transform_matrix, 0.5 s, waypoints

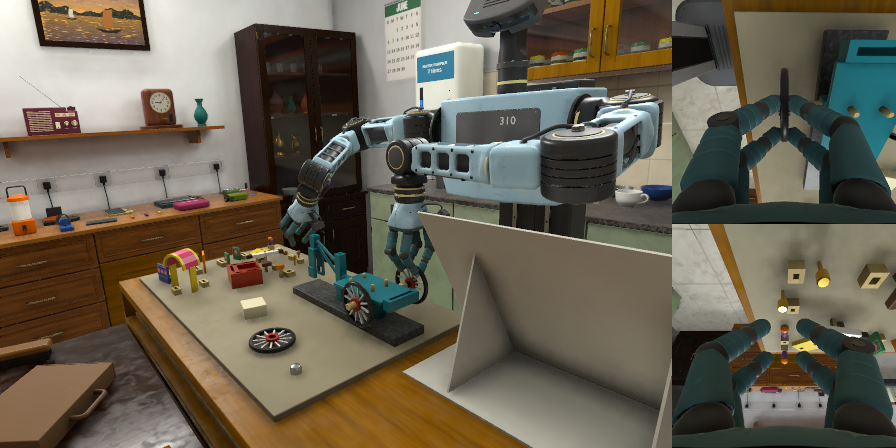R 312 -513 83, -1 -53 -85, 100 -2 0, 23, tips 18 -20 131, 19 19 131, -19 20 131, -19 -19 131. L 344 -39 112, 0 0 -100, 100 -3 0, 2, tips 19 9 131, 19 -9 131, -19 -8 131, -19 10 131. Base. Camera 969 525 404, -60 -77 -23, -78 62 -6
right matrix: 0.016 1.000 -0.010 0.312 0.848 -0.019 -0.530 -0.513 -0.530 0.000 -0.848 0.083; gripper: 0.023; thumb: 0.018 -0.020 0.131; index: 0.019 0.019 0.131; middle: -0.019 0.020 0.131; ring: -0.019 -0.019 0.131
left matrix: 0.031 1.000 0.002 0.344 1.000 -0.031 0.003 -0.039 0.004 0.002 -1.000 0.112; gripper: 0.002; thumb: 0.019 0.009 0.131; index: 0.019 -0.009 0.131; middle: -0.019 -0.008 0.131; ring: -0.019 0.010 0.131
base: 0.000 0.000 0.000

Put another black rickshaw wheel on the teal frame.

right matrix: 0.016 1.000 -0.009 0.312 0.848 -0.018 -0.529 -0.513 -0.530 0.000 -0.848 0.083; index: 0.019 0.020 0.131; ring: -0.019 -0.020 0.131
left matrix: 0.040 0.999 -0.005 0.354 0.999 -0.040 -0.001 -0.040 -0.002 -0.005 -1.000 0.112; gripper: 0.000; thumb: 0.019 -0.005 0.124; index: 0.019 0.015 0.118; middle: -0.019 0.015 0.117; ring: -0.019 -0.013 0.118
